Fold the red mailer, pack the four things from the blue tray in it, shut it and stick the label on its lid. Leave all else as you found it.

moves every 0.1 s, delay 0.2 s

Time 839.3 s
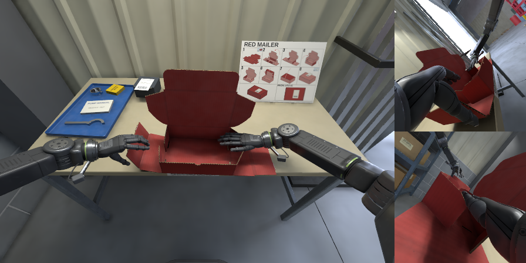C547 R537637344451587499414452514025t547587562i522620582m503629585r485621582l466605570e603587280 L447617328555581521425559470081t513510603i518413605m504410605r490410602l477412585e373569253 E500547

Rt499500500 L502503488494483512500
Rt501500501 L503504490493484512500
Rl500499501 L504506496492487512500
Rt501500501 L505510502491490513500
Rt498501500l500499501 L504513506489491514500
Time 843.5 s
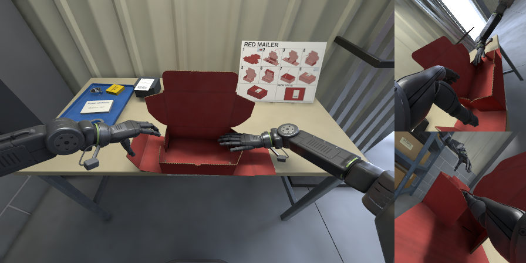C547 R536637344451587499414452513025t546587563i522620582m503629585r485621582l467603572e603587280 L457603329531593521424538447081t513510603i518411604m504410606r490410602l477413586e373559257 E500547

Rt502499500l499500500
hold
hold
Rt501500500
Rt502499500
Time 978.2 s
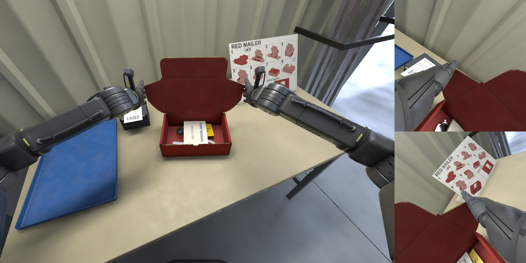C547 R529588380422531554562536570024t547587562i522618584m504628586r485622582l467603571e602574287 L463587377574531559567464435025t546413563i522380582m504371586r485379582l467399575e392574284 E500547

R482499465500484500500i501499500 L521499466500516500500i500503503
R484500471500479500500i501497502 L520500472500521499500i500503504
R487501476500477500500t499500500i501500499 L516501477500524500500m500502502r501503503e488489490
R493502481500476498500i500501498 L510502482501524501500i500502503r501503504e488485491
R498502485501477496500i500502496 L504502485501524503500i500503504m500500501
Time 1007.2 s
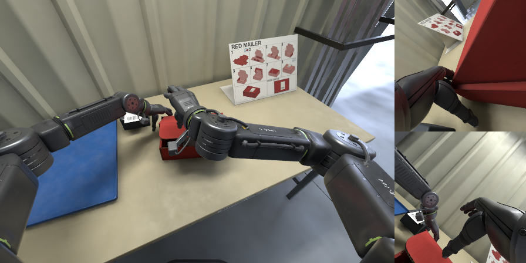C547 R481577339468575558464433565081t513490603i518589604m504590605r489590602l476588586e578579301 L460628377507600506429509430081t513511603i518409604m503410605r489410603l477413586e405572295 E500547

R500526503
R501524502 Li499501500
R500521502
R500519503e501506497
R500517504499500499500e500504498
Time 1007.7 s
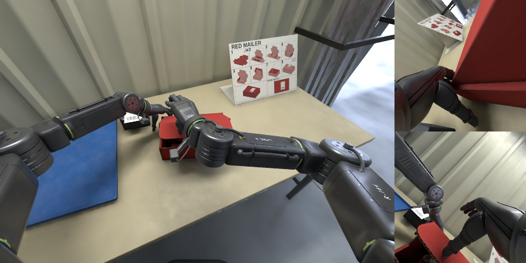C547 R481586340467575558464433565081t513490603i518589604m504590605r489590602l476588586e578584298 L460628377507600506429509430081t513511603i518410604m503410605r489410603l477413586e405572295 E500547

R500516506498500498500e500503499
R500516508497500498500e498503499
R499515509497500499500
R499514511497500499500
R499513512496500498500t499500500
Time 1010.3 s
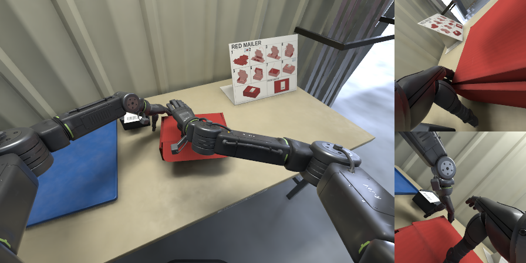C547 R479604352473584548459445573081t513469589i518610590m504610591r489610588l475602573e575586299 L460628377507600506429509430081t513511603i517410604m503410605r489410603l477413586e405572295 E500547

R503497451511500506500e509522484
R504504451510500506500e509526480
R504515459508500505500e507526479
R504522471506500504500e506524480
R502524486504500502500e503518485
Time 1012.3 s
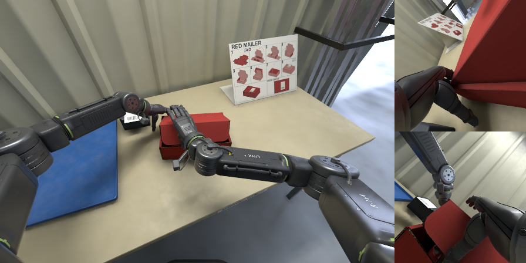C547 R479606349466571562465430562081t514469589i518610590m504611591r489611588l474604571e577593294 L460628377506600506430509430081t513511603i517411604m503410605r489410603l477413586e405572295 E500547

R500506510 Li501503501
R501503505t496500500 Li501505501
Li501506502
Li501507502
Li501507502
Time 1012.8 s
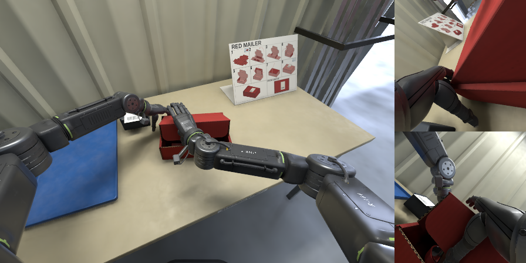C547 R479608354466571562465430562081t513469589i518610590m504611591r489611588l474604571e576593294 L460628377506600506430509429081t513511603i518413604m503410605r489410603l477413586e405571295 E500547

Li501508502
R501500500499500500500t500500499i500495504m500495504r500495504l502495505 Li501508502
R502500499497500498500t501500500i500489509m500489509r500490508l502490510 Li501508502
R502500498494500497500i500489509m500488509r500488509l501489510
R502501497492500496500i500488508m500487508r500488508l500489508
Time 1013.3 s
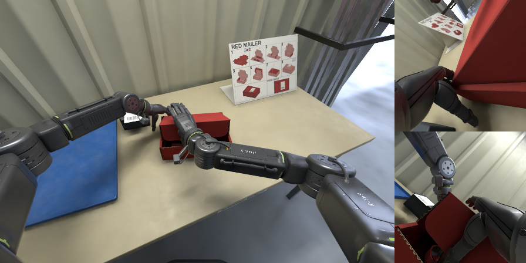C547 R479608354466572561466430563081t513469589i517608592m504608593r489608590l476601575e576593294 L460627377506600506430509429081t513511603i518419606m503410605r489410603l477413586e405571295 E500547

R501502498491500495500i500489507m500490506r500491506l500497502 Li501503500
R501502498491500494500t498505504i500498500m500500499r500496502l500502498 Li501502500
R501503498490500494500
R502503498489499494500t498509507i500499500m500501499r500497502l499501500 Li500503501
R502503498488499493500i500498501e496481510
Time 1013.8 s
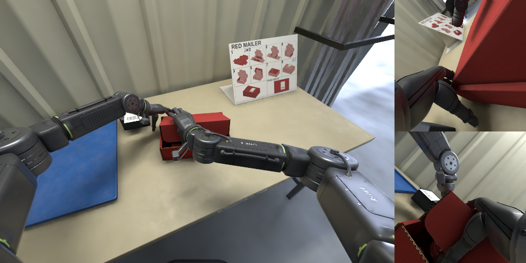C547 R479609353472581551461441571081t515470590i517594602m504595602r489594600l477589585e575589297 L460627377506600507430509429081t513511603i518421606m503410605r489410603l477413586e405571295 E500547

R501503499487500493500t498506503
R500504500486500492500t498505503i500497502m500497502r500497501l500499501 Li500501500
R500505500485500491500t498505503i500497502m500497502r500497501l500498501
R500506500484499490500i500496502m500497502r500497500 Li500499500
R500507500483499490500t498505502i500493503m500496502r500496500l500498501
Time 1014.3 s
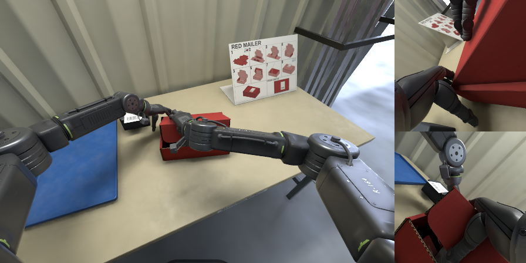C547 R480612352481592534456461581081t515479597i517593602m504594603r489590602l477588585e573582301 L460627377506600507430509429081t513511603i517422607m503410605r489410603l477413586e405571295 E500547

R499507500485500492500t498503501i501491504
R500504500490500495500t498504502i500490504m500495502l499500500 Li501501500
R500505501
Li502501500
Rt497502500i501491503m500495501r500498501
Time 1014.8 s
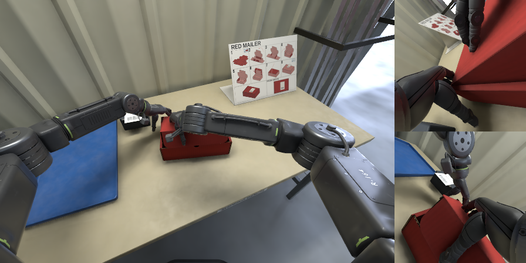C547 R480613352491598516453481586081t515482599i517593603m503593604r489587602l477583588e568576305 L460627377506600507430509429081t513511603i516419606m503410605r489410603l477413586e405572296 E500547

Li502502501
R501505500498500499500 Li502501500
R502503499501500500500e502499500 Li502502501
R502502498503500501500
R503500497505499502500t496503501r501500500
R503499496506499503500 Li501502500
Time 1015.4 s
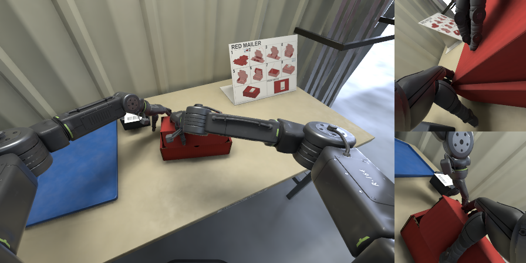C547 R480613352490598519453479586081t515481599i517591603m503591605r489586603l477583589e569576305 L460627377506600507430509429081t513511603i518418606m503410605r489410603l477413586e405572295 E500547

R503498495507499504500i501496501r500501500
R503497495507500504500t496504501i501495501m500496500
R503497495507500504500t496507503i501497501l500499501
R503498496507500503500t497507503
R502501497504499502500t498507503l500498501 Li500501500
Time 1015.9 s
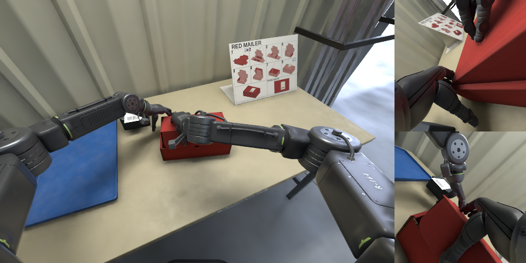C547 R480611351485595529455468583081t514483599i518583606m503586605r490586603l477583588e572578303 L460627377506600507430509429081t513511603i518419606m503410605r489410603l477413586e405571295 E500547

R502504498t499507502i499500500
R501506500i499499500m500499500
R501507500t498504501
Ri500497501 Li500501501
Rt497503500 Li501502501
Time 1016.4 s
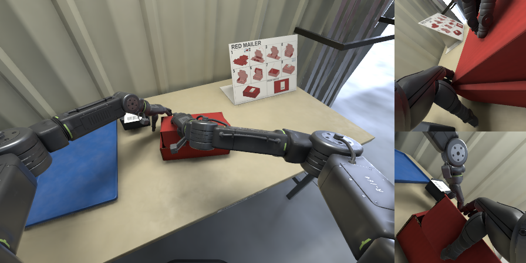C547 R481612350482593532455463581081t515487601i517584606m503584605r490587603l477581589e574580302 L460627377506600507430509429081t513511603i517420606m503410605r489410603l477413586e405572295 E500547

Rt497503500i501495501
hold
hold
R501503503
R501502505 Li501502500
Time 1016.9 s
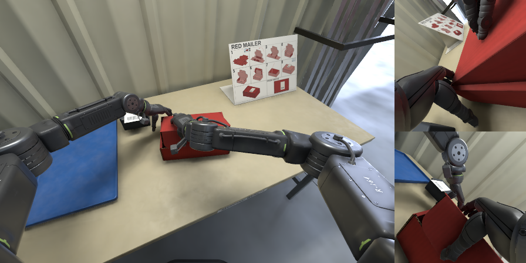C547 R481612350482593533455463581081t515486601i518585606m503584605r490587603l477581589e574580302 L460627377506600507430509429081t513511603i517419606m503410605r489410603l477413586e405572295 E500547

R500501507
R500501507t495504501
R500500507t495504502i500496501l500499500
R501499506501500500500
Rt496505501m500499500
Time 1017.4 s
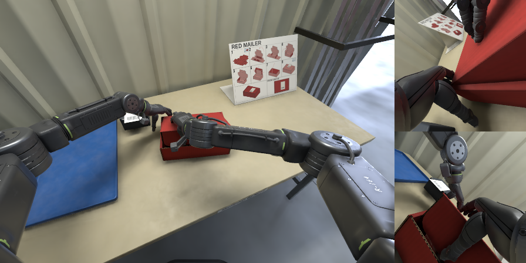C547 R480612352482593532455463581081t514486601i518582606m503584605r490587603l477581589e573580302 L460627377506600506430509429081t513511603i517421606m503410605r489410603l477413586e405571295 E500547

Rt496506501i500499500
Rt498505501
R501499500
Li501502501
R501500500500500500500i500498500
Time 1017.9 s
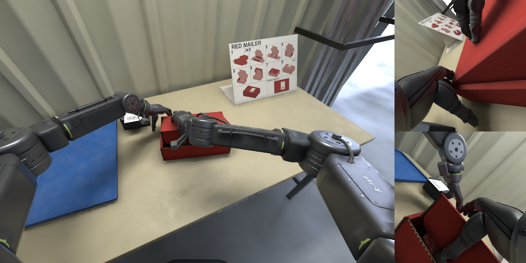C547 R480612353482593533455463581081t513488602i518580606m503583605r490587603l477580589e573580302 L460627377506600507430509429081t513511603i517420606m503410605r489410603l477413586e405571295 E500547

R501502500499500499500t499508502i499497500m500497500l500499501
R501504499497500498500t499510502e497494503
R500505499495500497500i499496500l500498501
R500506499494500497500t499505501 Li501502500
R500507498493500496500t500501501i500494501
R500508498492500496500 Li501501500
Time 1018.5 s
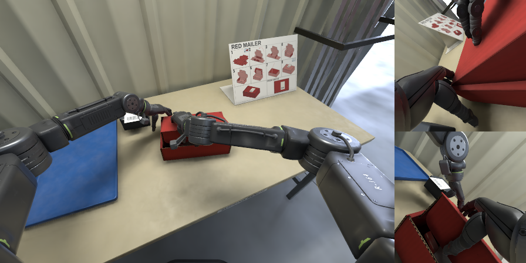C547 R480613353484594529454467583075t513493604i518582605m503581605r490587603l477579590e572578303 L460627377506600507430509429081t513511603i517420606m503410605r489410603l477413586e405571295 E500547

R500507499493500496500t498502500
hold
Rt496507502
Li502502501
Rt494505501i501493501
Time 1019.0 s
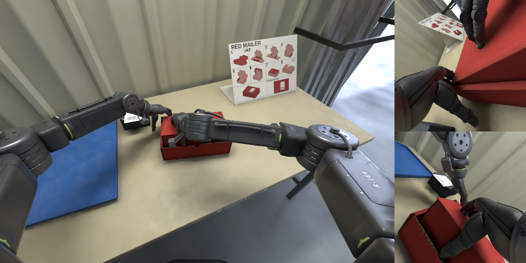C547 R480614352487596523454474585081t515489603i517583605m503583605r490587603l477578591e571577304 L460627377506600506430509429081t513511603i517419606m503410605r489410603l477413586e405572296 E500547

Li502503501
Rt495506502i501495501m501499501
R500502495496499498500t498501500i500498500m500499500
R500501487494499497500t500499500i500501500m500501500 Li502503500
R500501481t500500499r500502500l500501500 Li502502500
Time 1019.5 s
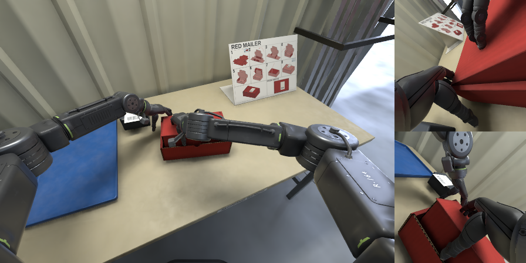C547 R480614352488597523454474585081t514485602i517583605m503583605r490587603l477578591e571577304 L460627377506600506430509429081t513511603i517419606m503410605r489410603l477413586e405572296 E500547

R500501477498499498500t501498499i500501501m500502500r500503500l500502499
R502503476502499500500i500500501r500502500l500502499
R503506476505500502500t501500500
R504510478506500504500t502502501r500499500
R503512480507500504500t501503502e509516491
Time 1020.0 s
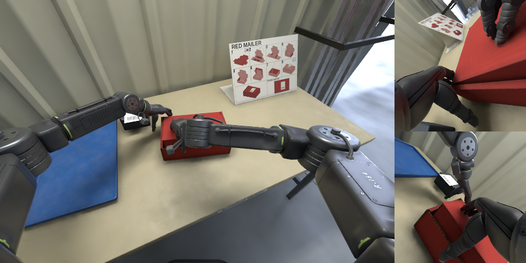C547 R481615344489597521453477585081t515484601i517588605m502587604r489589603l477578591e572577303 L460628377506600507430509429081t513511603i519421606m503410605r489410603l477413586e405571295 E500547

R503514482508500504500i500497501m500498500e509515491
R503516483507500504500t499502501 Li500501500
R502515486505499503500i501496501 Li499501500
R502513491
R501509495m501498501
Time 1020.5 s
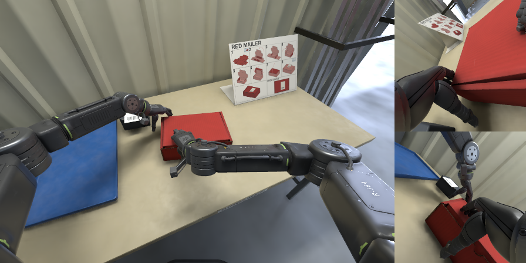C547 R482620336483593532455464582081t516487603i517587605m502586604r489588603l477578590e576584299 L460628377506600507430509429081t513511603i518421606m503410605r489410603l477413586e405571295 E500547

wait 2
Ri500498500 Li500501501
Rm500498500
R501499499 L500499499t500498501i500502501m500503500r500502500l500502501
R506488498i499499501m500497500 L495493502t500492501i500497499m500508500r500508500l500506503
R514475499501500501500 L488485505t500488501i500495499m500513500r500511500l500510505
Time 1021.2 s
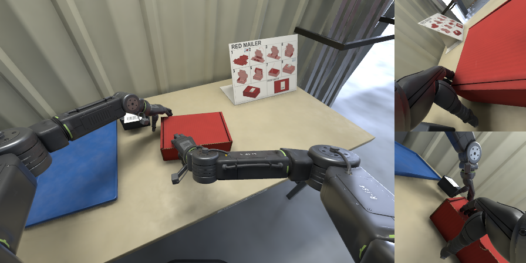C547 R482623335482593533455462581081t515488603i518585605m503586605r489588603l477579590e576587297 L460627377506600507430509430081t513511603i517421607m503410605r489410603l477413586e405571295 E500547

R528466505504498503500t499500500i500503499m500503500r500501500l500503499 L484478504502498499500t500488501m500512500r500510499l500511503
R540463513507496504500t498501500i500505498m500506500l499506497e545476487 L484475499504496497500m500512500r500511499l500512502
R548464518508495505500i501505498r500501500l500507497e552473480 L485474491507493495500t500496499i500499500m500512500r500511500l500511500
R551466521508495505500m501503500l499506497e551473475 L486474483509490494500t500497498m500512500r500512500l500505500
R554475523506496504500r500501499l499506497e547476471 L486474477510489492500t500492499i500499499m500510500r500511500l500504500
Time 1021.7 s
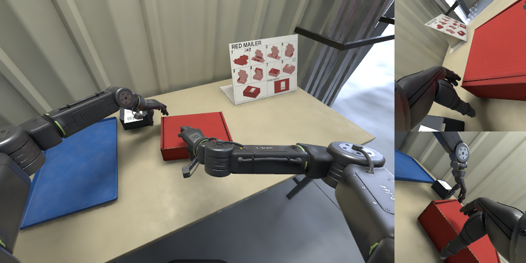C547 R490613337479591536454458578081t514488603i517585606m503587605r489589603l477581589e587582295 L455621378507599509431511428064t513497606i517416606m503425605r489424602l477428592e402569293 E500547

R557484524504497502500e542478469 L487474475511488492500t500489500i500498499m500505500r500505500l500503500
R559491525503498501500e535479470 L487475475511488491500t500488500m500503500r500504500
R560493526502499501500e531478471 L488475475511488491500t500493500i500502501m500502500r500495500l500494500
R560493526502499501500 L488475475511489491500t500501500i500497499m500501500r500501500l500501500
R558493525501499502500 L489476477511489492500t500498500i500503499r500502500
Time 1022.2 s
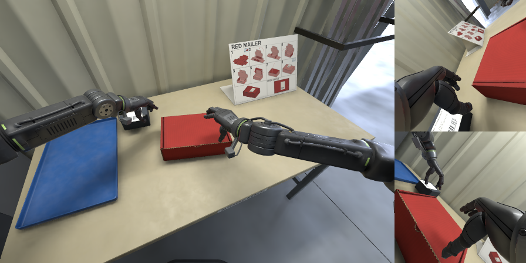C547 R515602348472586542452449571081t513489603i518586605m504589605r489590602l476588585e608570282 L449609370515595527447531421046t513486605i517417606m503438605r489437602l477437592e387565280 E500547

R541495517501499501500 L492483484508492495500i500508499l500504500
L496491492504496497500i500510500
R505499502 Li501511500
Li501511500
Li500510500
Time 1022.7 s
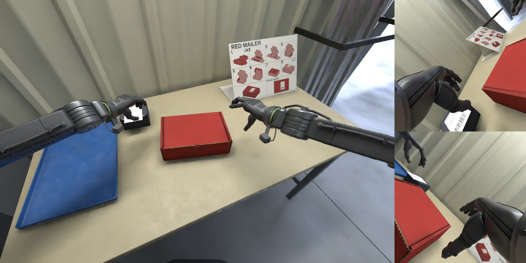C547 R536600358469585544451447569081t513489603i518586605m504589605r489590602l476588585e616563274 L444600363519588543463547420038t513482605i517424605m503440605r489439602l477437592e379567268 E500547

Lt500494499i500502500m500502500
Ri500503499 Lt501480495i499507499m500506499
Lt500501500i500504500m500499500
R499500499 Li500504500m500498500
hold
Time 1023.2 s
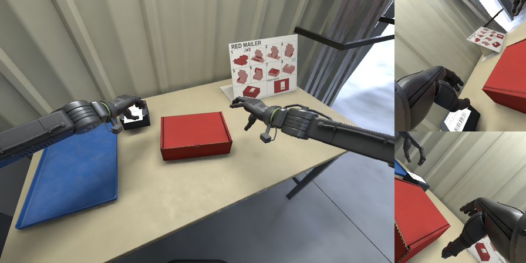C547 R536600358470585544451447569081t513489603i518586605m504589605r489590602l476588585e616563273 L444600363520588543463547420024t513475603i518436605m503442605r489439602l477437592e379567268 E500547

hold
hold
hold
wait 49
B497507500
B491519500
